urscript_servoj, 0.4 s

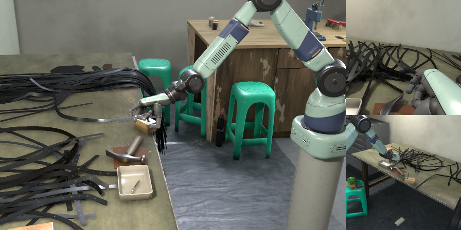R joints 26 45 19 96 -13 -17 29, 703 -76 126, 42 34 -84, 86 -45 24, 29, tips 16 16 107, 16 77 107, 6 43 74, -10 40 64, -21 39 59. Camera 1002 1201 767, -28 -87 -41, -96 29 3
servoj([0.4592, 0.7879, 0.3308, 1.6828, -0.2202, -0.2894, 0.5003])
rq_move(177)
set_thumb([0.016, 0.016, 0.107])
set_index([0.016, 0.077, 0.107])
set_middle([0.006, 0.043, 0.074])
set_ring([-0.010, 0.040, 0.064])
set_little([-0.021, 0.039, 0.059])

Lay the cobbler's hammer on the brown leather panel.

servoj([0.5293, 0.7531, 0.3994, 1.7318, -0.2639, -0.3079, 0.5263])
rq_move(176)
set_thumb([0.016, 0.015, 0.107])
set_index([0.016, 0.078, 0.107])
set_middle([0.007, 0.043, 0.074])
set_ring([-0.010, 0.040, 0.066])
set_little([-0.021, 0.040, 0.059])
